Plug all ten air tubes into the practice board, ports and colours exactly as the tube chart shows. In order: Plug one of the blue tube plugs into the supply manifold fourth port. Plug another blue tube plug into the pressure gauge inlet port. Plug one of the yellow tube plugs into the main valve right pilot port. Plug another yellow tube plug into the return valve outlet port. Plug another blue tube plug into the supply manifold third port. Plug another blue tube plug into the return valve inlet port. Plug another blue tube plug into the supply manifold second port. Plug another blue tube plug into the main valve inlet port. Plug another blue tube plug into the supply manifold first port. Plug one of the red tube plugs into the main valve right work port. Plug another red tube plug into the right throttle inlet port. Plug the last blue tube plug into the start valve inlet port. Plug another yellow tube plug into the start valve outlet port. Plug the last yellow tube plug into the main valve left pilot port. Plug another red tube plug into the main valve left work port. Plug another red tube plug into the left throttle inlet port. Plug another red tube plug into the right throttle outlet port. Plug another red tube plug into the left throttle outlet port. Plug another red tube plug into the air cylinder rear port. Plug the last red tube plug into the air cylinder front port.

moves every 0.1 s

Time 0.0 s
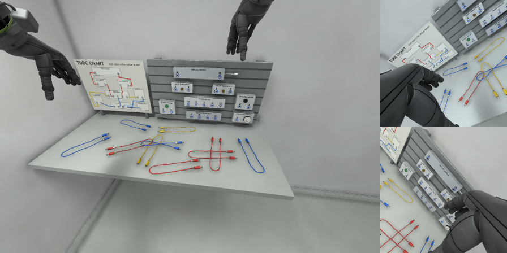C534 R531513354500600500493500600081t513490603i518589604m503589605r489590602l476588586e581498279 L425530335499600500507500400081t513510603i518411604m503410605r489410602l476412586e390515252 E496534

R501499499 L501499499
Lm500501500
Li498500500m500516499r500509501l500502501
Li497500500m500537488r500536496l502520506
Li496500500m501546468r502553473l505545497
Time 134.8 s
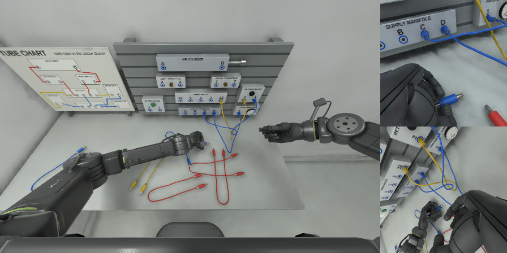C551 R562597325400507504508586551015t514520590i514558591m505536562r492534555l482532550e631553244 L518652344553585500498501400008t514475590i515446591m505464561r492466554l482467549e427602288 E500552

Lt500501501r500500501l500500501
hold
hold
hold
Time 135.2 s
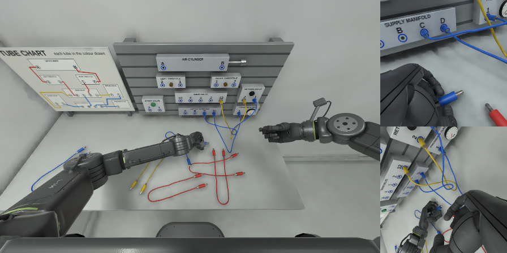C551 R562597325400507504508586551015t514520590i514558591m505536562r492534555l482532550e631553244 L518653344552585499498500400009t515476591i515445591m505464562r492466555l482467550e427602288 E500552

hold
L498499499
hold
hold
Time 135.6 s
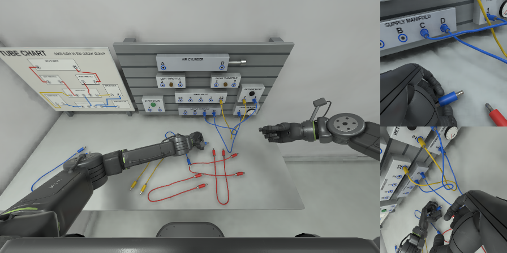C551 R562597325400507504508586551015t514520590i514558591m505536562r492534555l482532550e631553244 L518653344552585499498501400009t514476591i515445591m505464562r492466555l482467550e427602288 E500552

hold
hold
Lt500496500i500503501
Lt500495500i500504501
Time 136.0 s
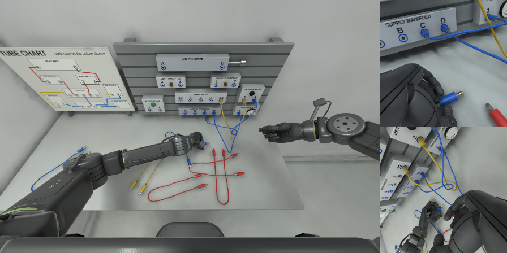C551 R562597325400507504508586551015t514520590i514558591m505536562r492534555l482532550e631553244 L518653344552585499498500400008t514475591i515445592m505464562r492466555l482467550e427602288 E500552

Li500505500
Li501506500
Lt500503499i500502499
Lt501496497i502507496m500500499r500500499l500500499
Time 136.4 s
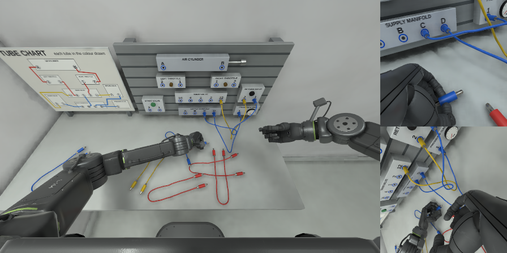C551 R562597325400507504508586551015t514520590i514558591m505536562r492534555l482532550e631553244 L518653344552585499498500400004t514473591i515450592m505464562r492466555l482467550e427602288 E500552

Lt501489494i502512493m500500497r500500497l500500498
Lt502485493i503514492
Lm500500497l501500498
Lt502486493m500500497r500500498l501499498
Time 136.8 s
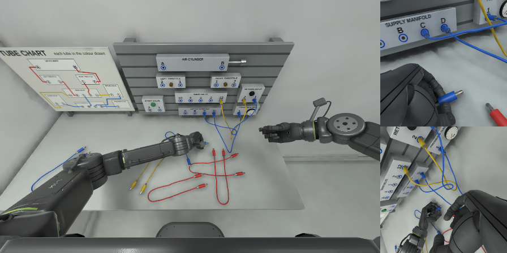C551 R562597325400507504508586551015t514520590i514558591m505536562r492534555l482532550e631553244 L518653344552585499498500400001t515472590i515452591m505464559r492466553l482467548e427602288 E500552

L499498499i503513492r500500498
L499494499t502486493m500500497r500500498l500500498
L499489499
L499483499i503514492m500500497r500500498l500500498e496492506
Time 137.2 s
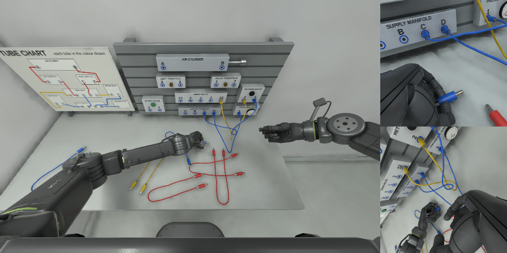C551 R562597325400507504508586551015t514520590i514558591m505536562r492534555l482532550e631553244 L518651344552585500498501400001t515471590i515452591m505464556r492466551l482466546e426601288 E500552

L499481499e496490507
L499485499
Lm500499499r500499498l500499499
hold
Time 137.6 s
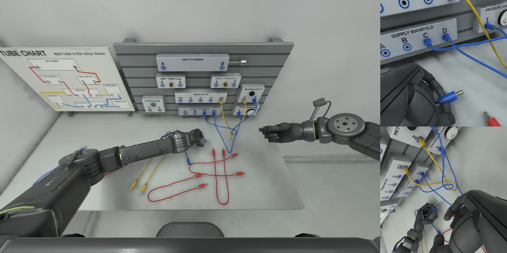C551 R562598325400507504508586551015t514520590i514558591m505536562r492534555l482532550e631553244 L518647344552585500498501400001t515471590i515452591m505463554r492466549l482466544e425599290 E500552

hold
hold
hold
Lr499499499l500500499
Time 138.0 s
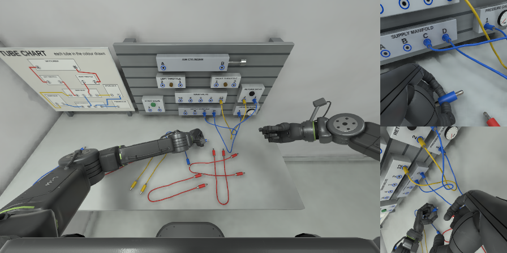C551 R562598325400507504508586551015t514520590i514558591m505536562r492534555l482532550e631553244 L518647344552585500498500400002t515471590i515452591m505463553r492465548l482465543e425599290 E500552

hold
hold
hold
hold
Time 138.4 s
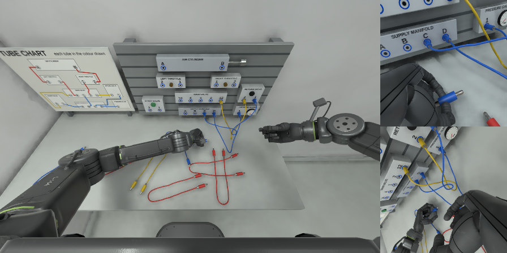C551 R562598325400507504508586551015t514520590i514558591m505536562r492534555l482532550e631553244 L518647344552585500498500400002t515471590i515452591m505463553r491465547l482465543e425599290 E500552

hold
hold
L499498489495494493500
L499496479490488486500
L498494473486483480500
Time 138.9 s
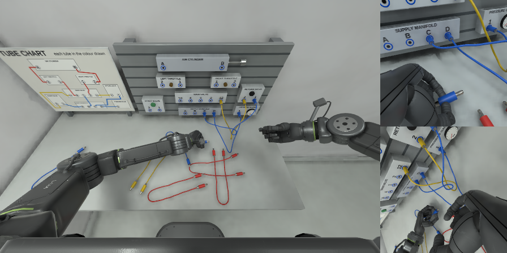C551 R562598325400507504508586551015t514520590i514558591m505536562r492534555l482532550e631553244 L518646340560580498505494400002t515471590i515452591m505463553r491465547l482465543e424601288 E500552

L497493475484481478500
L497492481483481477500
L496491486483481477500
L496491492483481478500e494512482
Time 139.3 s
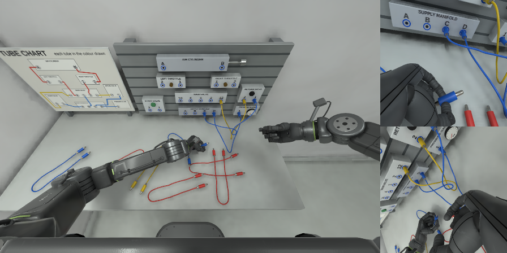C551 R562598325400507504508586551015t514520590i514558591m505536562r492534555l482532550e631553244 L518643335578562500522472406002t515471590i515452591m505463553r491465547l482465543e421607279 E500552

L495490497482481478500
L495489502482482479500
L495489507481482479500
L494489511481482479500
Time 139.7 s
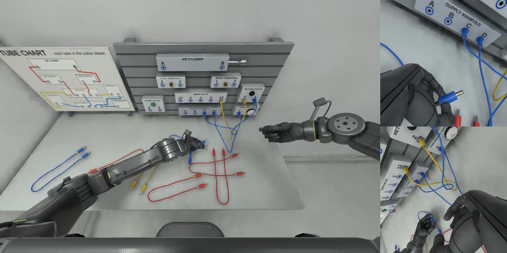C551 R562597325400507504508586551015t514520590i514558591m505536562r492534555l482532550e631553244 L517639336590543506531448420002t515471590i515452591m505463553r491465547l482465543e420610275 E500552

L494489515481481479500
L494490518481481479500
L495491521480482480500
L495491523479482480500
